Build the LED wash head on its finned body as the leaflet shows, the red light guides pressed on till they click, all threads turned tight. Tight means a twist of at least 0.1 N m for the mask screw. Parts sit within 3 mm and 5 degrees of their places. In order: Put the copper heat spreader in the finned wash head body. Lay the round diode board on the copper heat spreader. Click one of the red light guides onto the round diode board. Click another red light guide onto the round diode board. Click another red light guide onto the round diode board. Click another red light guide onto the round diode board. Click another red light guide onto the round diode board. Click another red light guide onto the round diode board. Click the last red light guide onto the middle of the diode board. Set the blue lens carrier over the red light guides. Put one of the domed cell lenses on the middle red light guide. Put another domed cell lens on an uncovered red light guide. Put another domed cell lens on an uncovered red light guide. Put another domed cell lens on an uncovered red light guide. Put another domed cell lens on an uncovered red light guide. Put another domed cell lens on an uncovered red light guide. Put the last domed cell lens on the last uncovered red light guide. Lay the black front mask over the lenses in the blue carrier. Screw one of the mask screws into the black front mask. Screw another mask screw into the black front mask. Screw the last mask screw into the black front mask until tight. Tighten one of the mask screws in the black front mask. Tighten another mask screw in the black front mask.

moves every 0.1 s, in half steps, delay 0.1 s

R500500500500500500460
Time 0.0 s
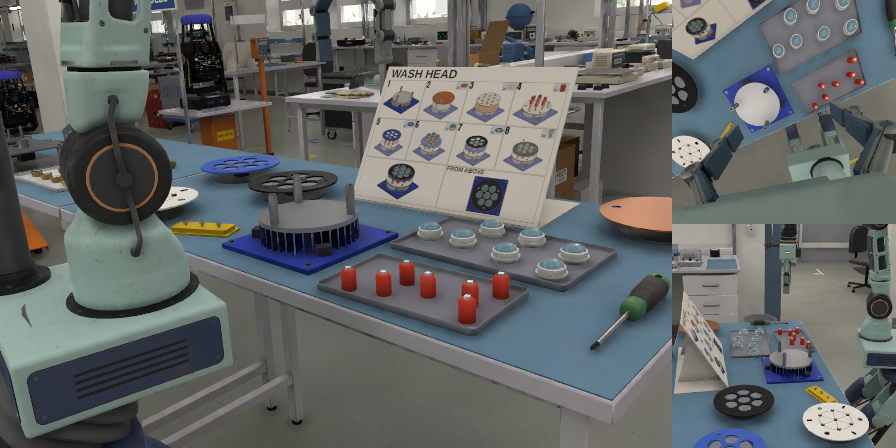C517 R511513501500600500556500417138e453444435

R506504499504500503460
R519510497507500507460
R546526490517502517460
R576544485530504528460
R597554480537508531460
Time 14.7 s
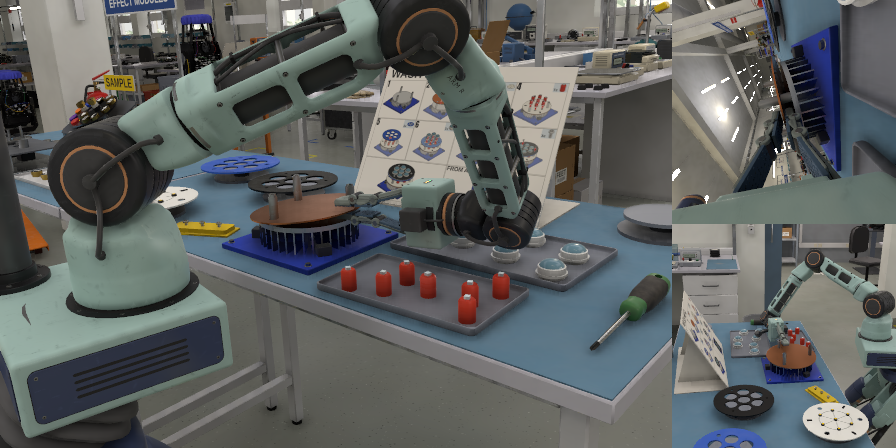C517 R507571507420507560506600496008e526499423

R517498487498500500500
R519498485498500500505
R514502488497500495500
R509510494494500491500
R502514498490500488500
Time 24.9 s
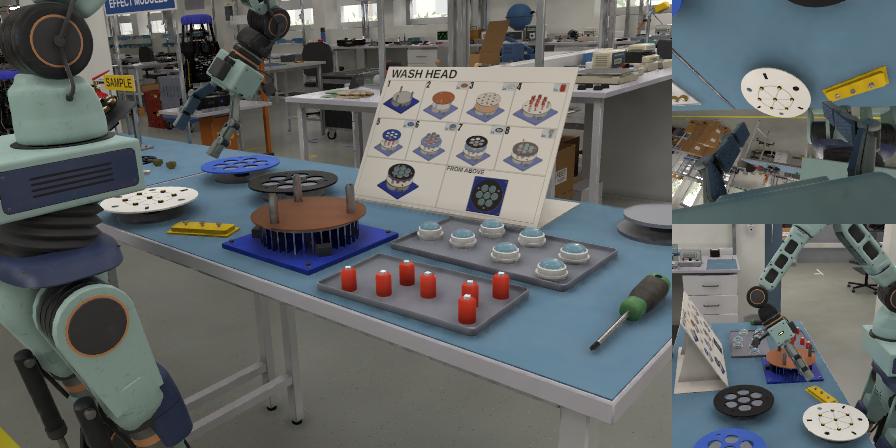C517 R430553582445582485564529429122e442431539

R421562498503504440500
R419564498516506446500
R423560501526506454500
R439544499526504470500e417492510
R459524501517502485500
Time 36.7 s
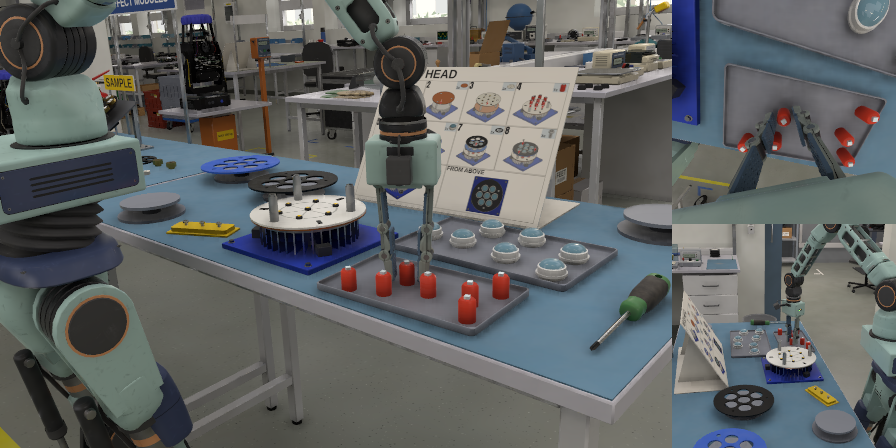C517 R526582467500600500597500475032e470446479

hold
hold
hold
hold
hold
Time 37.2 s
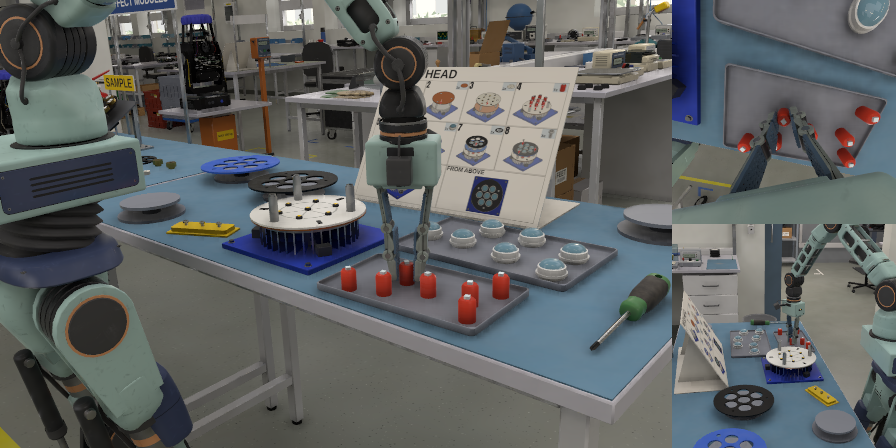C517 R526582467500600501597500475021e470446478

hold
hold
R494488509
R486474520
R473454538
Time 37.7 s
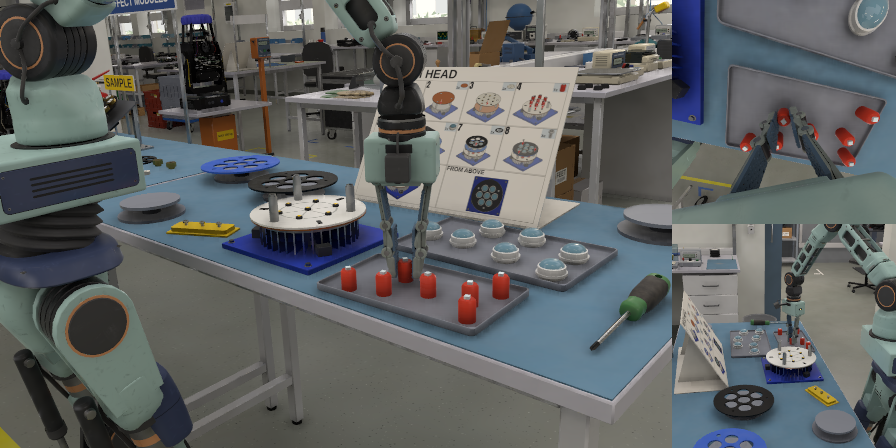C517 R526580468500600501597500475020e469445479

R462438552
R455432559500500502500
R452440563
R449460570
R444480575
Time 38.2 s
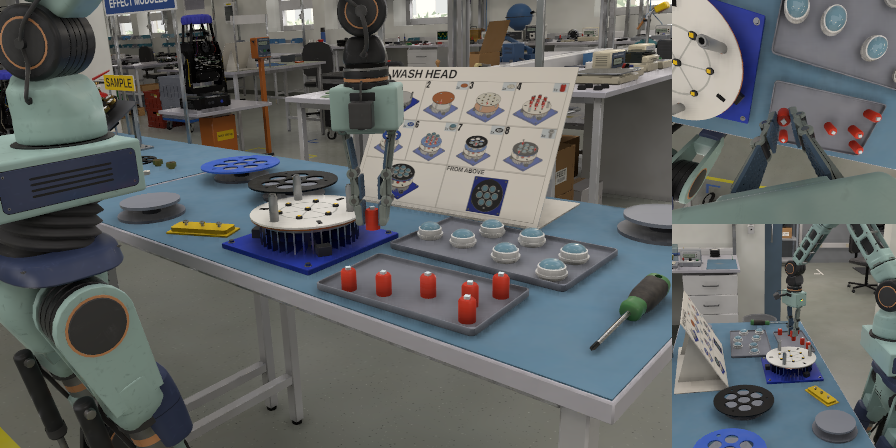C517 R514564483501600500597499475020e457430488

R441492579
R441498581
R441500581
R441500581
R441500581
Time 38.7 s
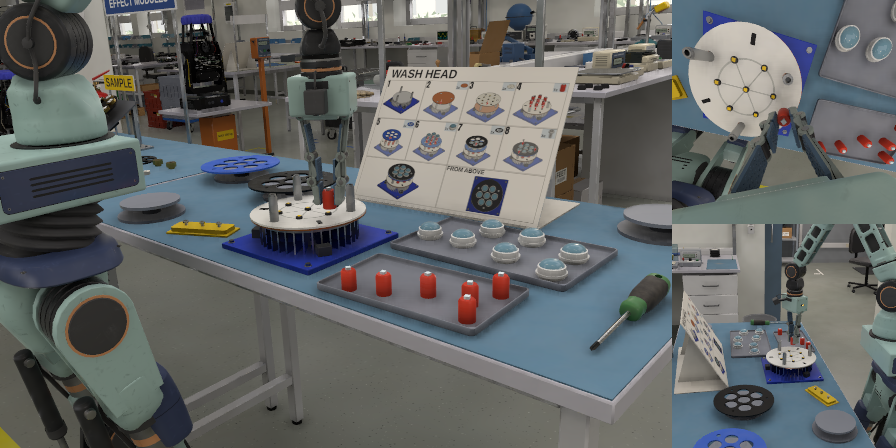C517 R498563506500600500597500475020e447423499

R441500579
R444500577
R447500570
R463508550
R479512529
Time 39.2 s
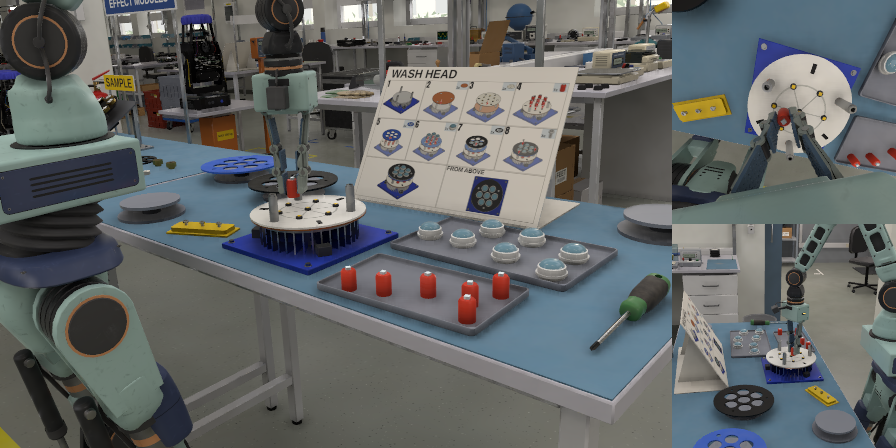C517 R483563526500600500597500475020e439419508

R492510513
hold
R500500500
hold
hold
hold
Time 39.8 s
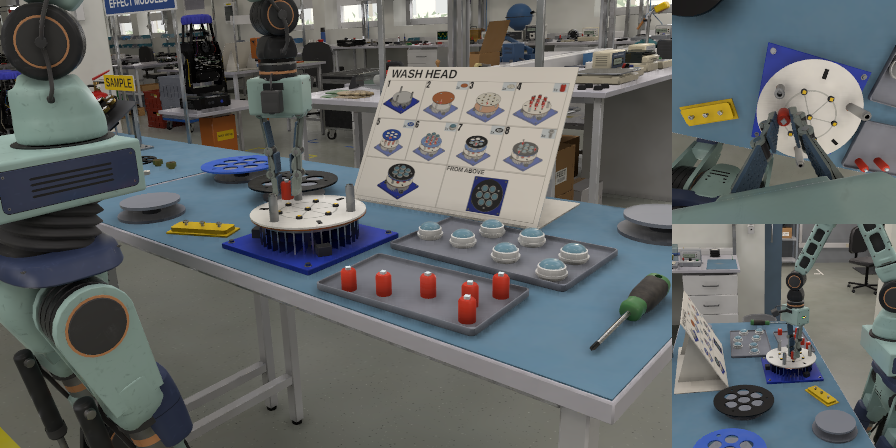C517 R481564529500600500597500475020e439419510

hold
R500506500
R500510500
R500514500
R500516500
R500518500
R500520500
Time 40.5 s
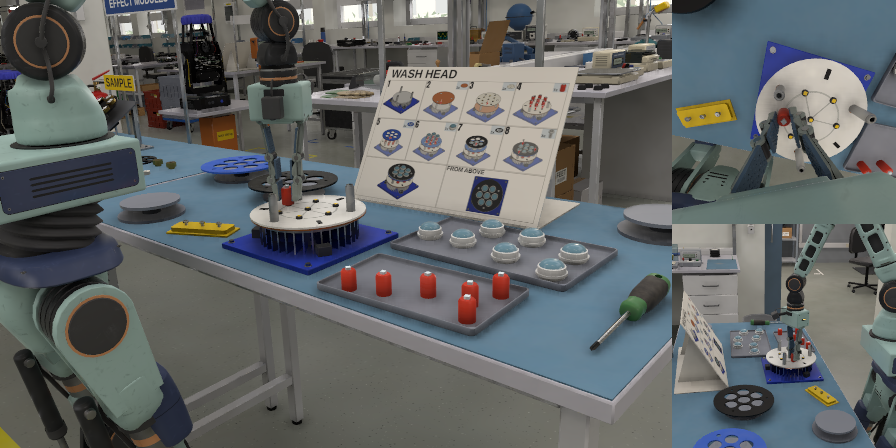C517 R481567529500600500597501475020e442421511

R500524500
R500528500498500500500
hold
hold
R500524500
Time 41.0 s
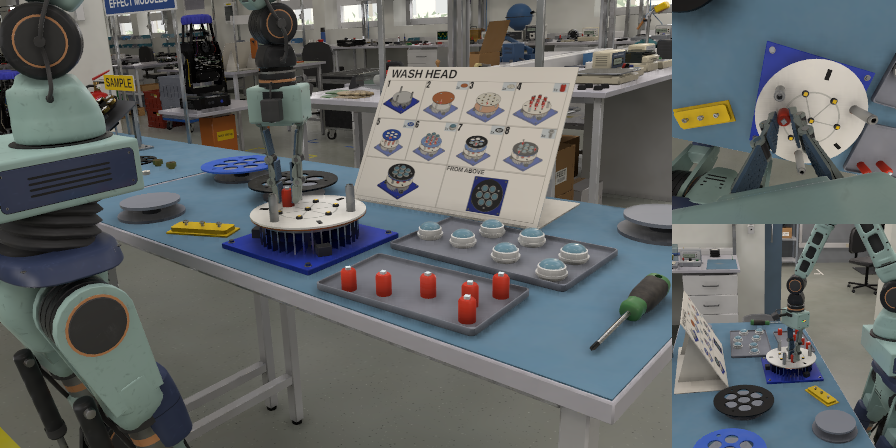C517 R481568529501600500597499475020e442421512

R500520500
R500510500
R500502500
R500496500
R500494500
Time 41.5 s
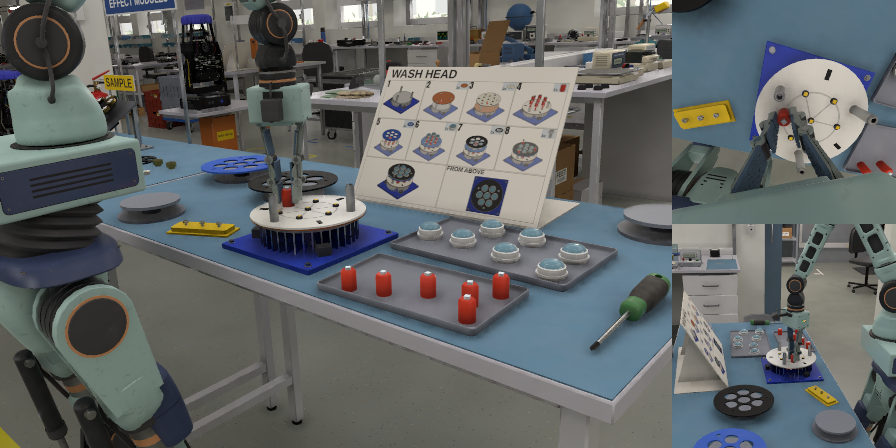C517 R481568529501600500597499475020e442421512

R500494500
hold
hold
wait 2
R500500500
R500502500500500500510
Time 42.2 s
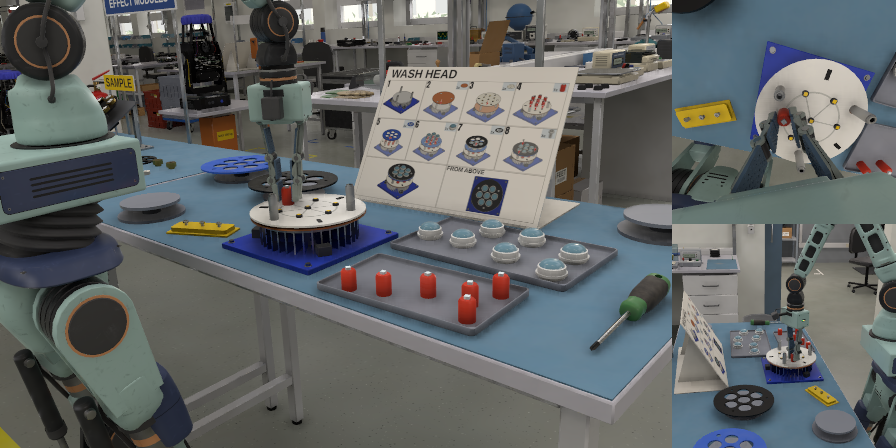C517 R481567529500600500597500475020e441421512

R500502500
hold
hold
R500498500
R500478500
R500456498
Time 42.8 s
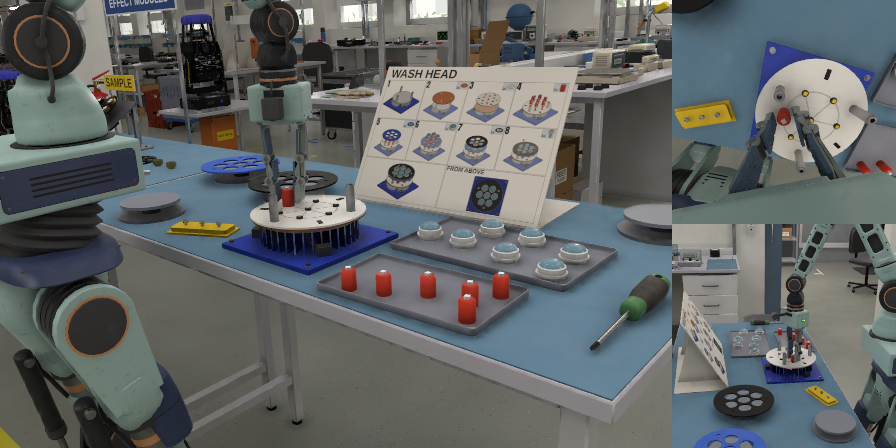C517 R481567529500600500597500475030e441421512

R504452490500504500500
R510460479500508500500
R526478454500516500500
R539494430500524500500
R544502414500530500500
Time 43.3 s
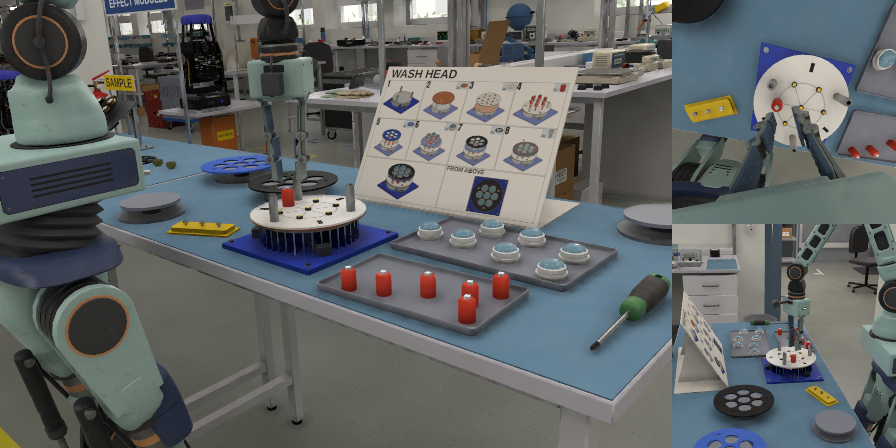C517 R484557524501600500595499469030e434416507

R547502409500532500500
R547500409500534500500
R548500409498534500500
R548502411498532500500
R546500411500530500500
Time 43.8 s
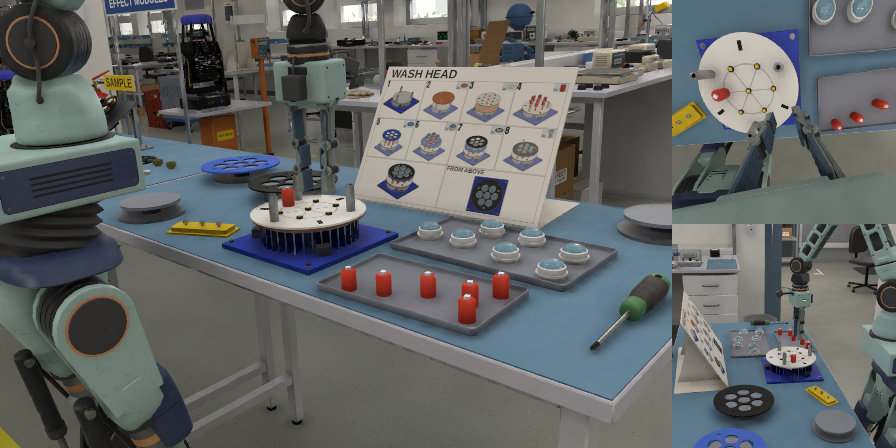C517 R496557499500600500581500441030e441419499

R547500409500532500500
R547504409498532500500
R545520415498530500500
R542538420498530498500
R539556426498528498500
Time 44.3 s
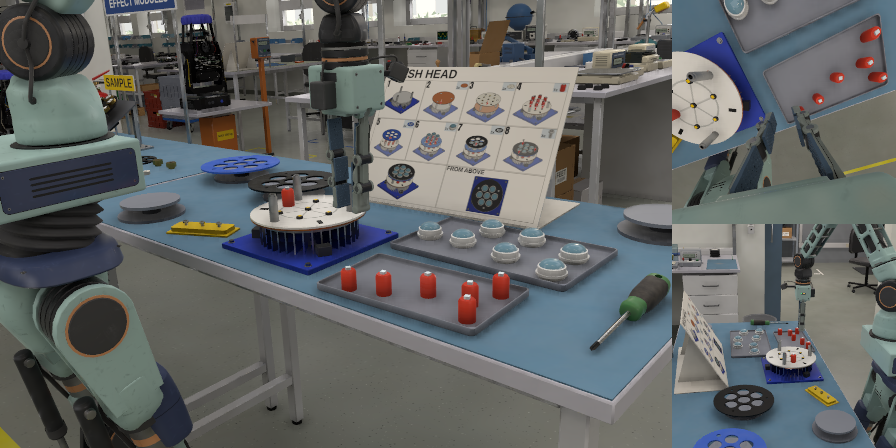C517 R509559475499600501560501420030e451426491

R533566437498522498500
R524556454498516500500
R515536472500510500500
R506518487
R502504498498502498500
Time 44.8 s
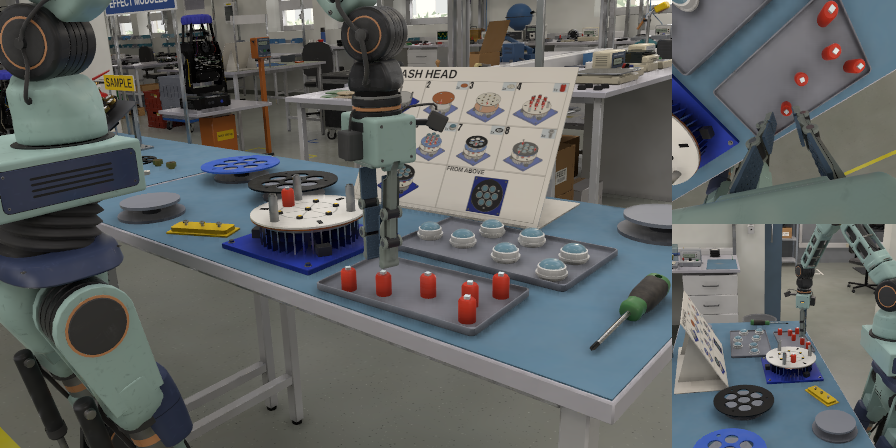C517 R517573459499600501544501410030e464438483

R500500500
hold
hold
hold
R500506502
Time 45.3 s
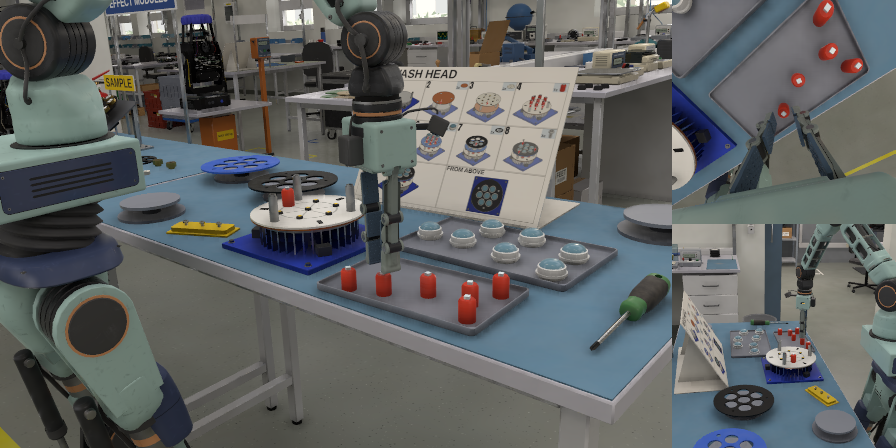C517 R517574459500600500543500410030e464438483

R500514502
R500528502
R500536500500498500500
R500528500
R500518500
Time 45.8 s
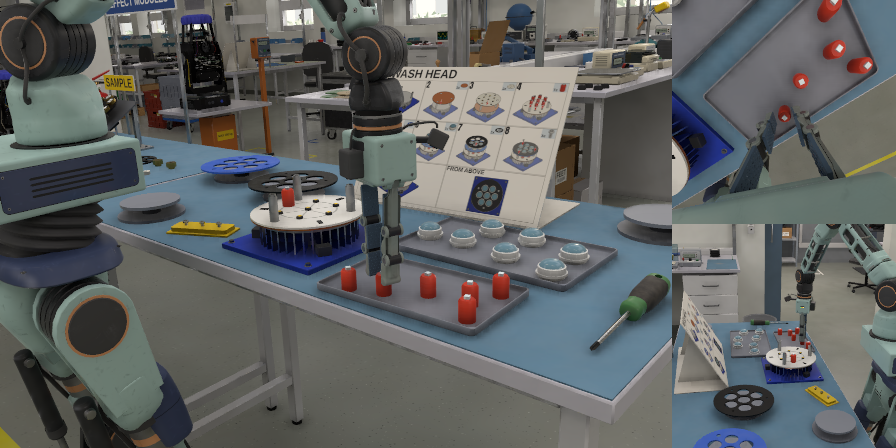C517 R517579459500600500543500410030e467441483

R500508500
hold
hold
R500500500500500500469
hold
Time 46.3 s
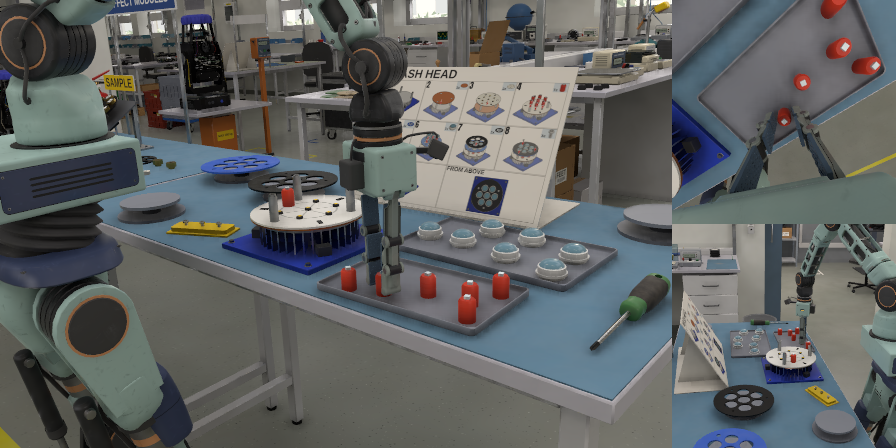C517 R517582459500600500544500410030e468443482

hold
hold
hold
hold
hold
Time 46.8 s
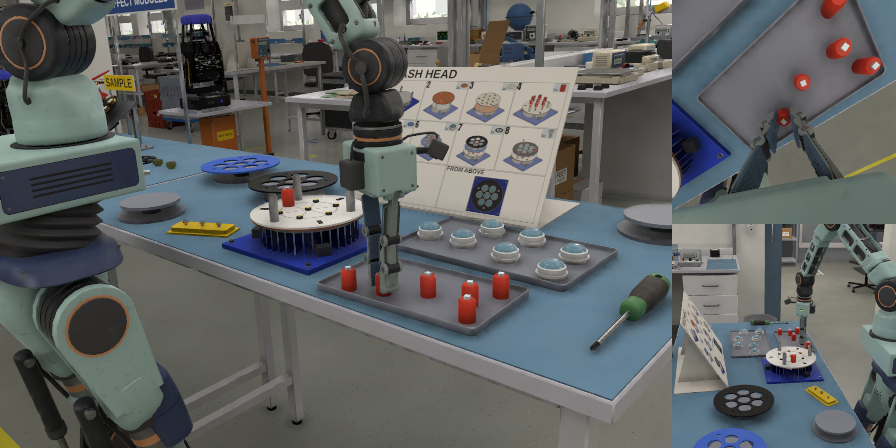C517 R517582459500600500544500410020e468443482

hold
R496488511500504500500
R491472527500508500500
R484450546500512500500
R479432563500516500500
R475424571500518500500
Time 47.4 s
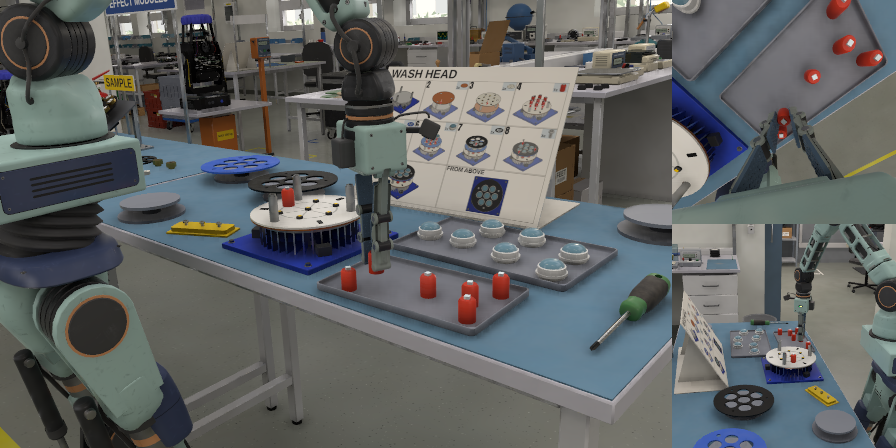C517 R515574466501600500537500407020e464438487

R475426573502520502500
R475432573502522502500
R474440579500522502500
R470460590500524502500
R469484596500526502500
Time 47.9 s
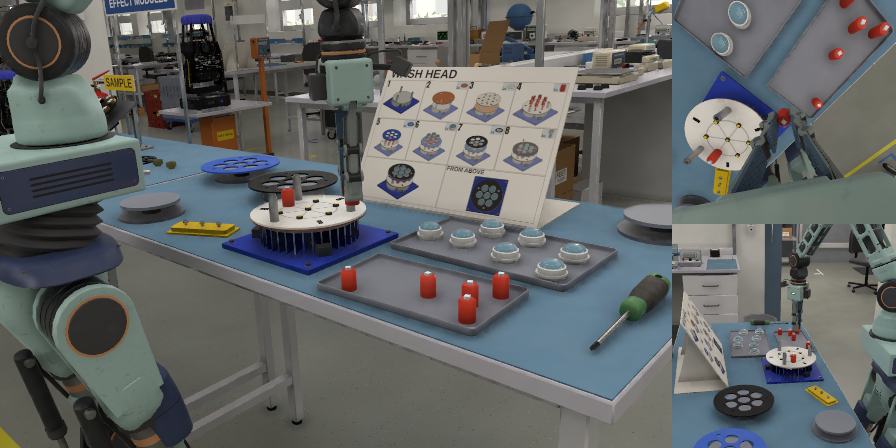C517 R508555488501600500517500402020e448424501

R468496600502526500500
R469498598502526500500
R466500600502528500500
R467504598500528500500
R467516594500526500500
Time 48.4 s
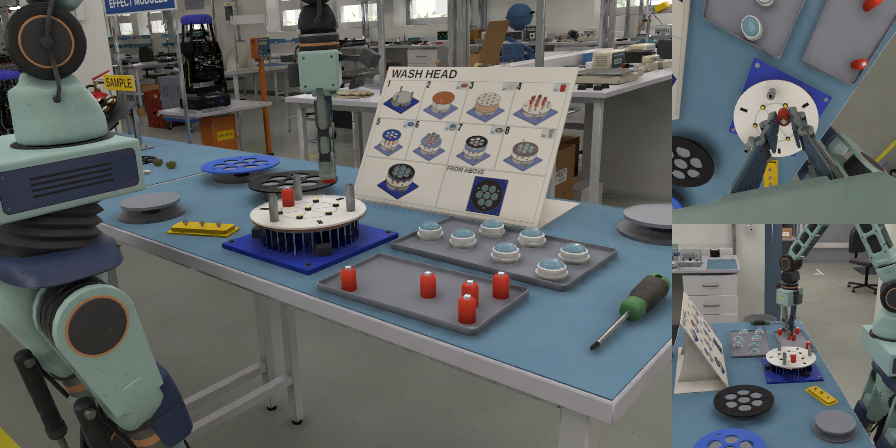C517 R498554515501600500491500400020e439420512

R473530585502522500500
R479546563502518502500
R488550536502510500500
R495532515502504500500
hold
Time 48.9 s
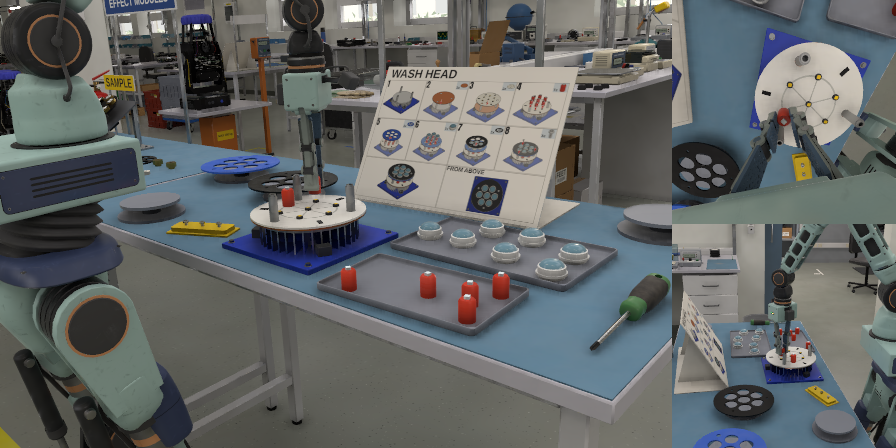C517 R492564533500600500476500403020e440423524

hold
hold
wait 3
R502506500
R502510500
R500514500
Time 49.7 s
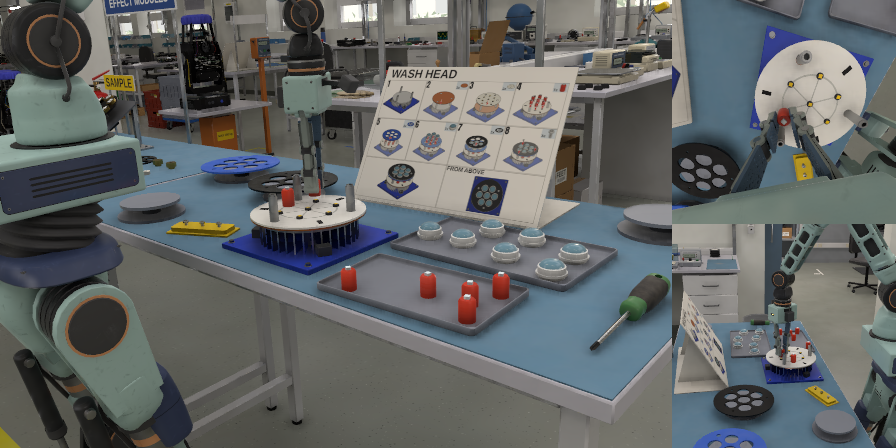C517 R492565533500600500475500403020e442424524

R500514500
R500518500
R500522500
R500524500
R500528500
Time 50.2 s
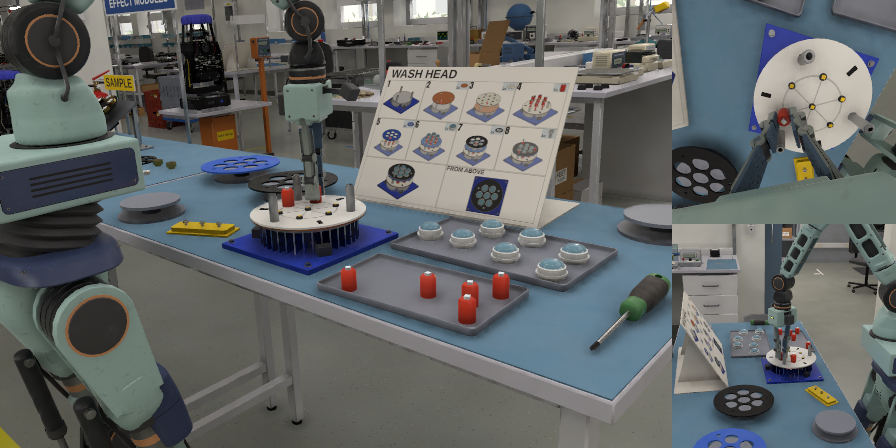C517 R493568533500600501475501403020e444426525

R500530500
hold
R500526500
R500520500
R500512500
R500502500
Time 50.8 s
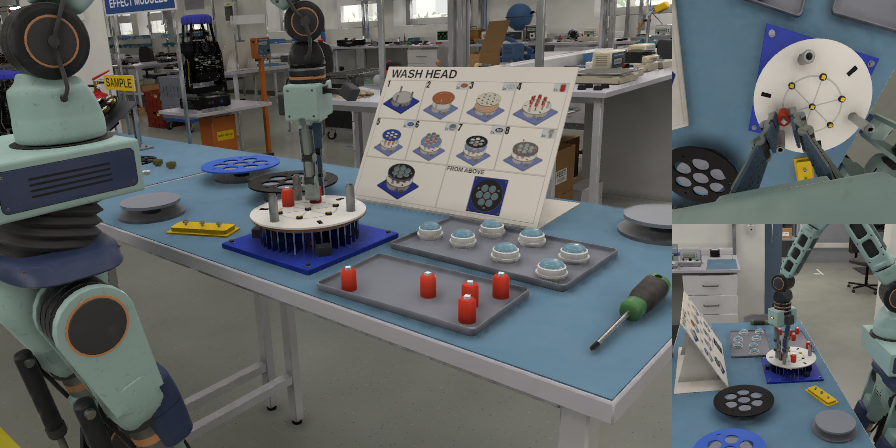C517 R493568533500600501475500403020e444426525

R500498500
R500494500
hold
hold
hold
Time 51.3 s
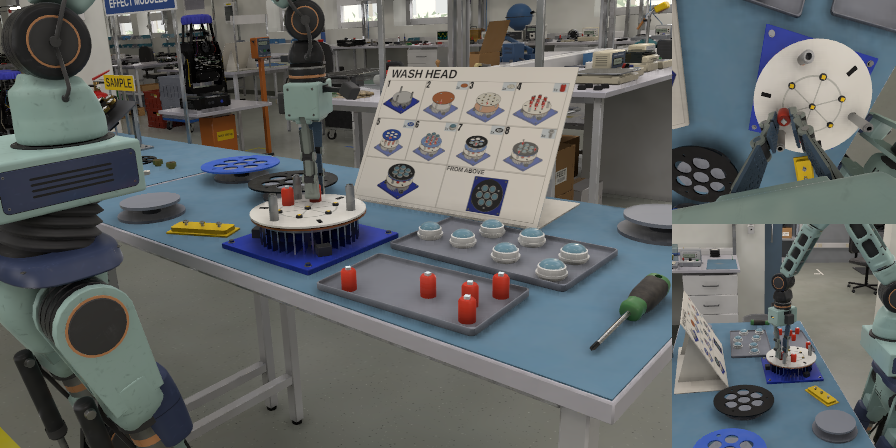C517 R493567533500600501475501403020e443425524

hold
hold
R500500500
R500502500500500500510
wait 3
R500498502
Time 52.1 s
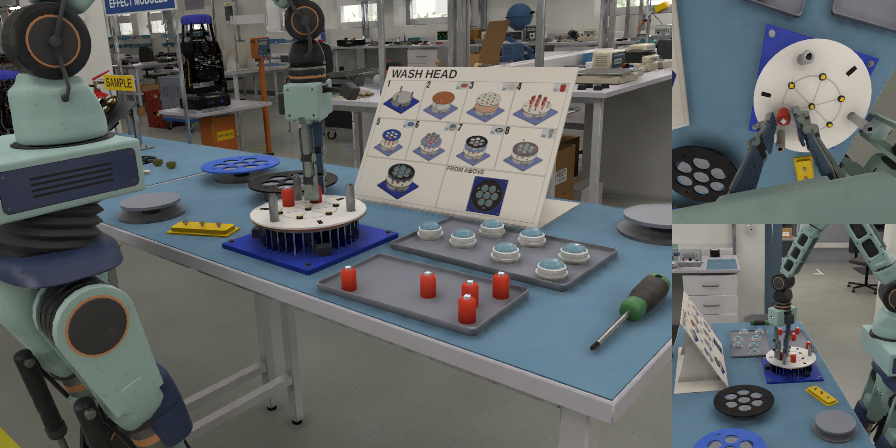C517 R493567533500600501475501403031e443425524

R500482500
R500462498
R503446492500504500500
R509442481498508500500
R522464455500516500500
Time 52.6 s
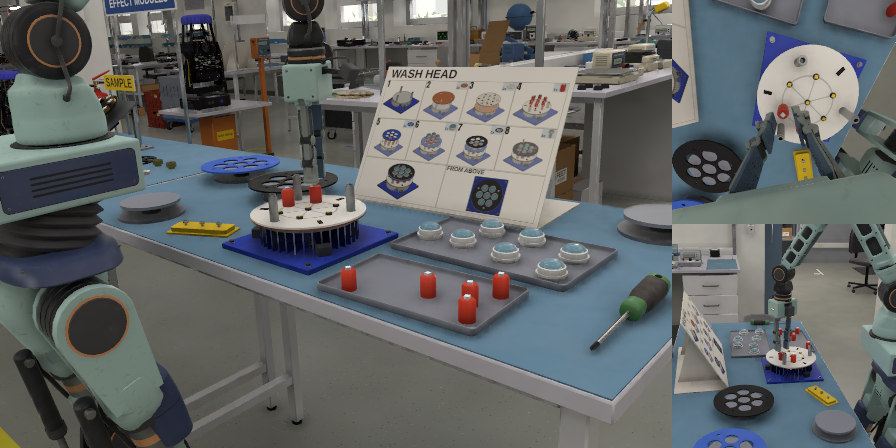C517 R493558532500600501473501404031e438422522

R534488431500526500500
R543500416500532500500
R545502415500534500500
R544502410500534500500
R547500409500536500500
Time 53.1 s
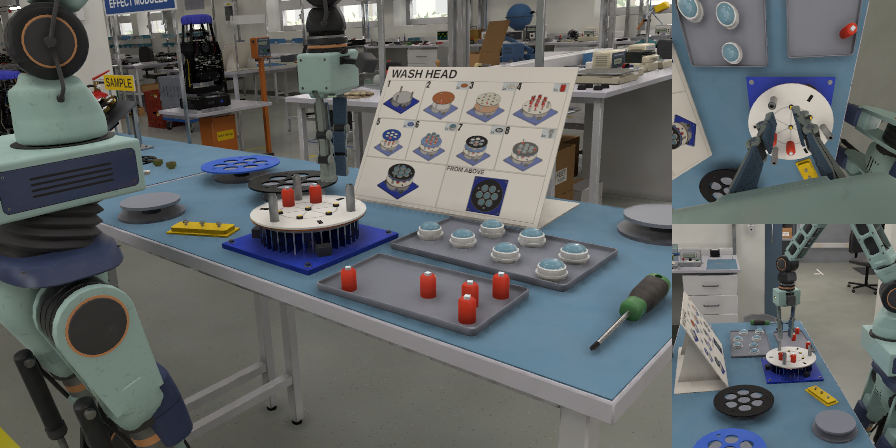C517 R504555511500600501449501414031e441422516

R546500413498534500500
R546500413498534500500
R546500413500534500500
R546502413500534500500
R544506410498534500500e546534482
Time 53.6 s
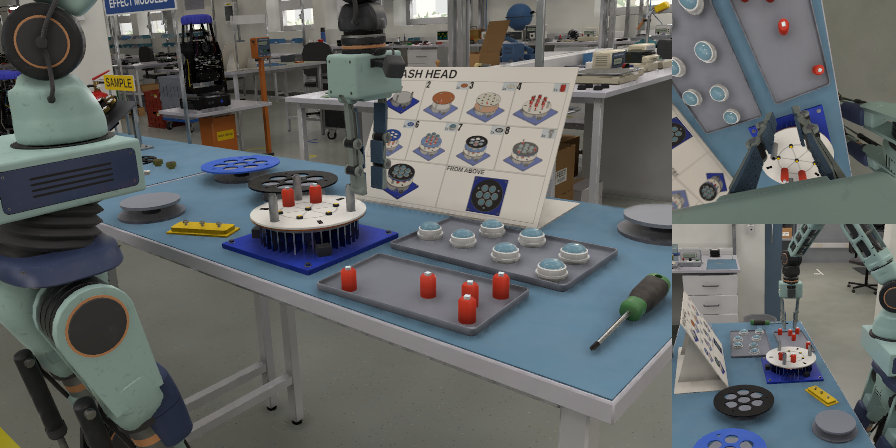C517 R516555487500600501423500436031e452427510

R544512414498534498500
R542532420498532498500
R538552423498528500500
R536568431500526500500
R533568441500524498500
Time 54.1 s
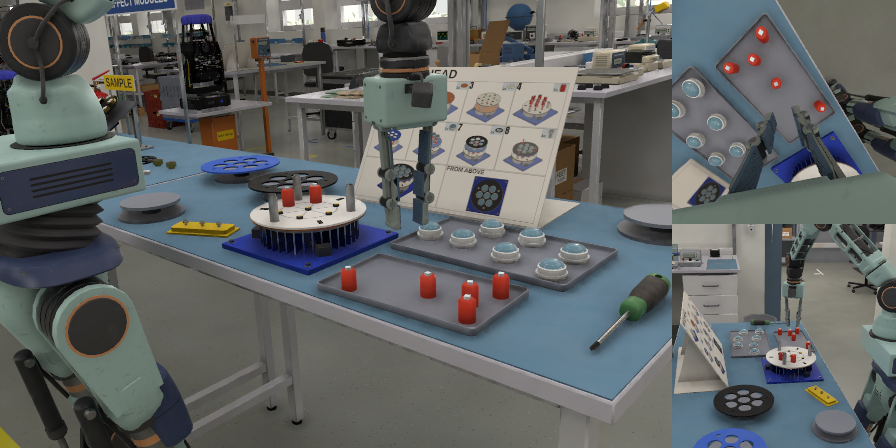C517 R528563464499600501408499461031e467440503

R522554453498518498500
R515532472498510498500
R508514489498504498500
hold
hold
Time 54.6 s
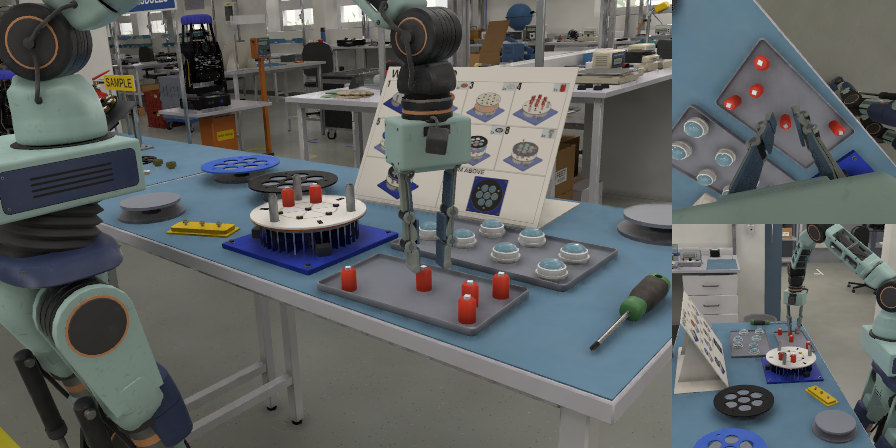C517 R533574455500600500404500473031e476451496

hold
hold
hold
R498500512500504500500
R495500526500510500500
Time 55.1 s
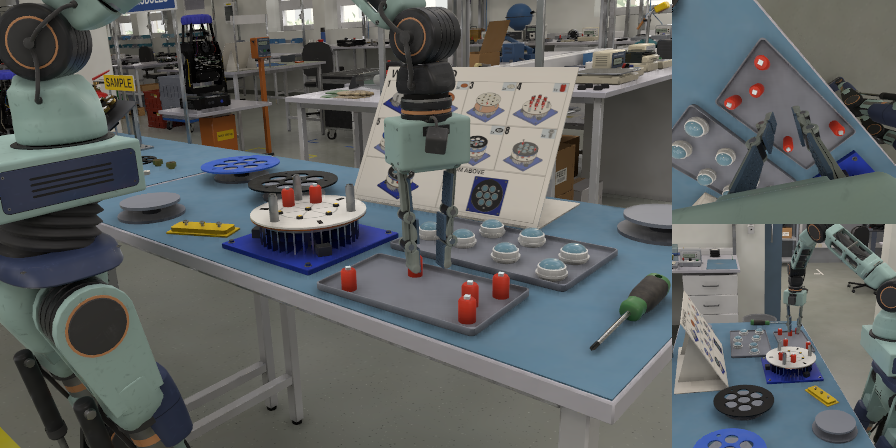C517 R532574455500600500404500473031e476451497

R493498552500518500500
R492498568500522500500
R492500556500518500500
R494500533500512500500
R499500516500506500500
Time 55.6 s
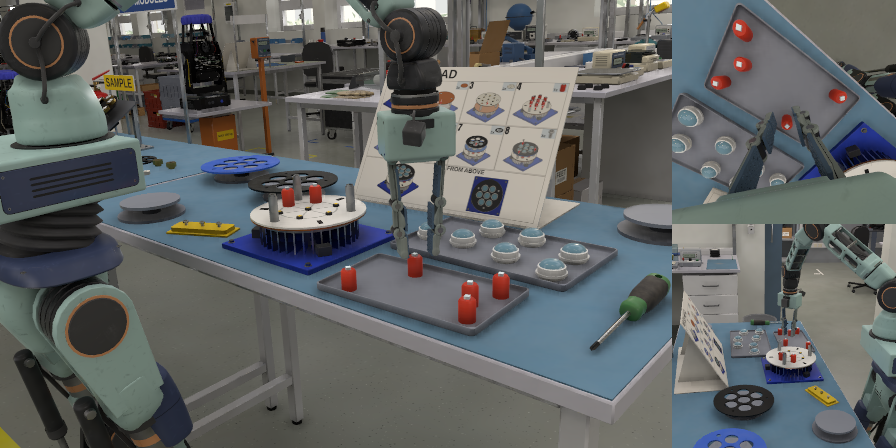C517 R531573469500600500401500488031e474448505

hold
hold
hold
hold
R500500502500510500500
R499500504500522500500
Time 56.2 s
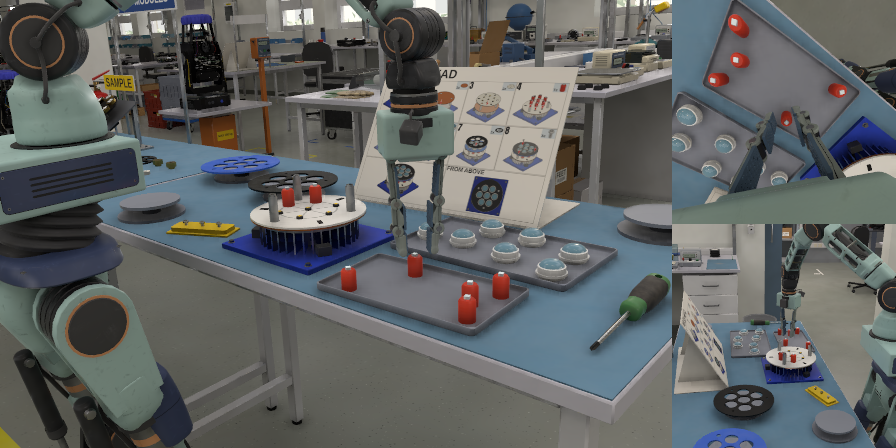C517 R531573470500600500400500490031e473448507

R499500508500542500500
R498500512500560500500
R498500514500566500500
R498500512500566500500
R501500508500548500500
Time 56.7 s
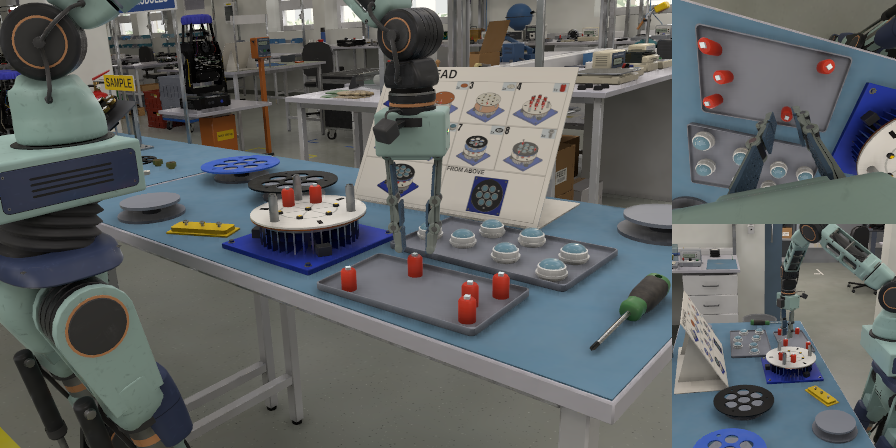C517 R530573473500600500406500533031e473450512

R501500506500530500500
hold
R500500500500504500500
hold
hold
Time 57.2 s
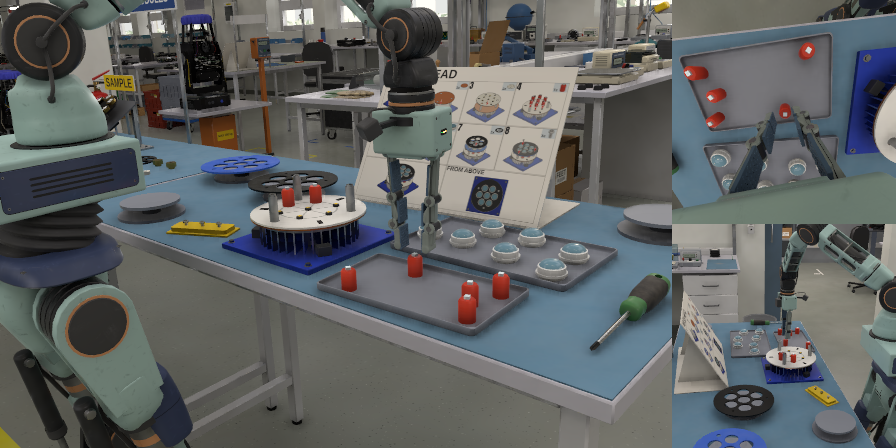C517 R530573474500600500418500557031e473451516

R500508500
R500516502
R500528502
R500536502
R500530500
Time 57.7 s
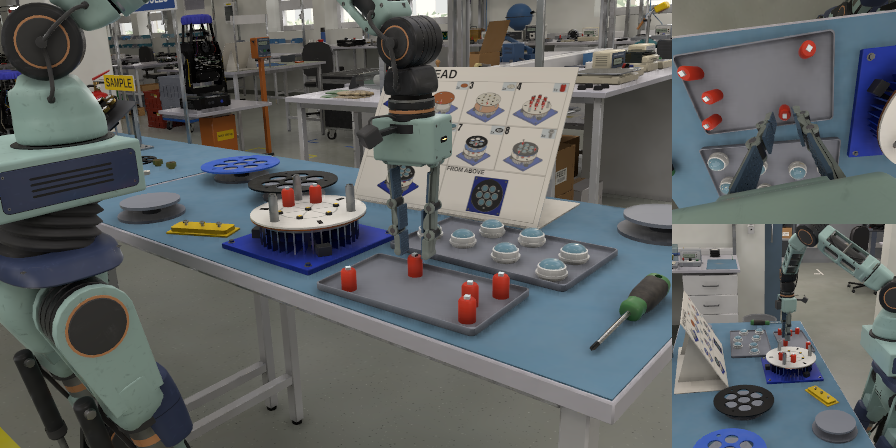C517 R530577474500600500418500557031e475453515

R500520502
hold
R500502500
hold
R500500500500500500469
hold
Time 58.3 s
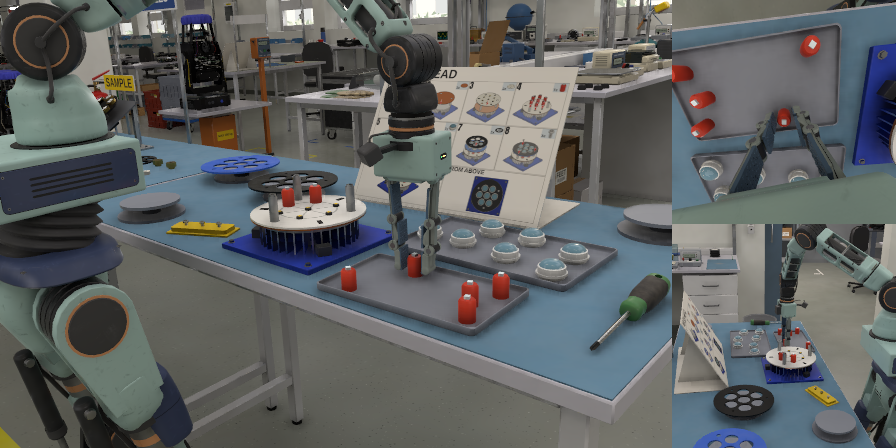C517 R530582475500600500418500557031e476455515

hold
hold
hold
hold
hold
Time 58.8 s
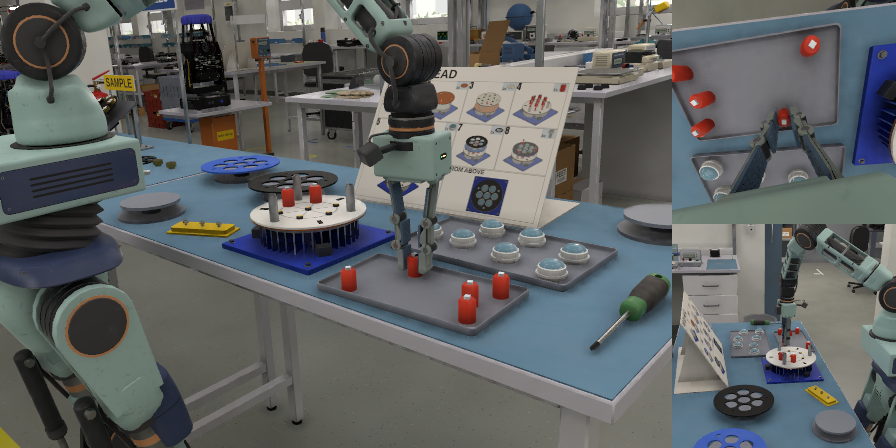C517 R530582475500600500418500557020e476455515

hold
R493490505500496500500
R483474513500490500500
R467450527500484500500
R453434538500478502500
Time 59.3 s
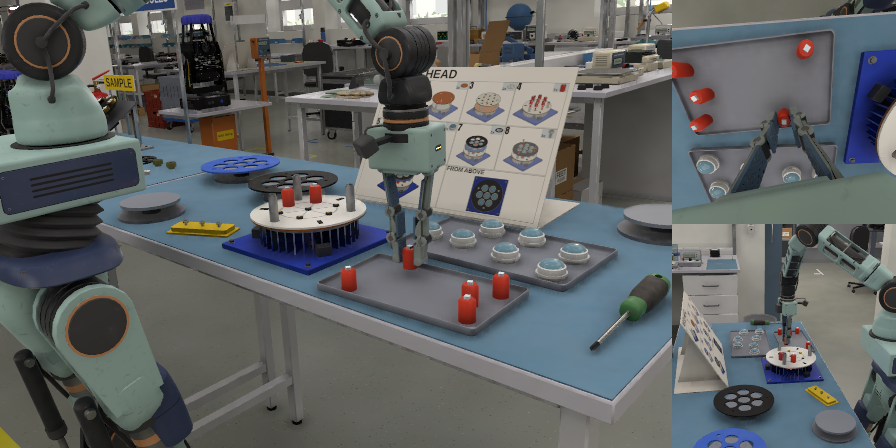C517 R528578477501600500415500552020e474452516

R445424545500474502500
R446426543502474502500
R446424543502474502500
R446426541500476502500
R446428543499474504500
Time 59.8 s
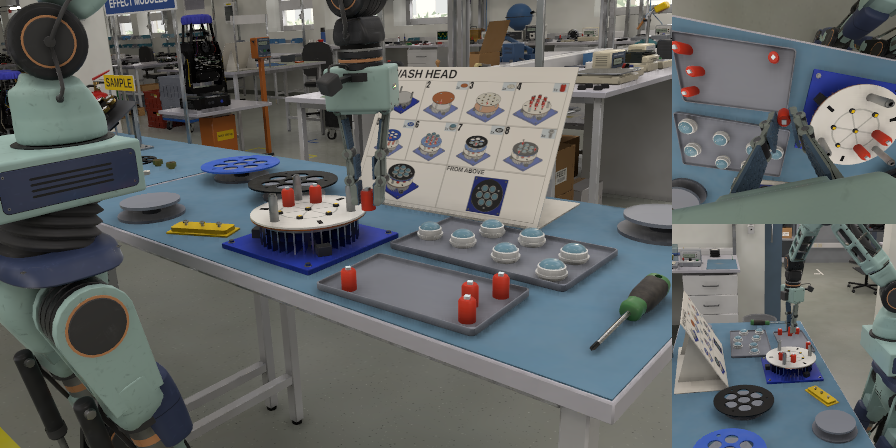C517 R513557488501600501405501531020e456433521

R443432547499472504500
R438450550500470502500
R431470555502468502500
R429490559502466502500
R431510559500466502500
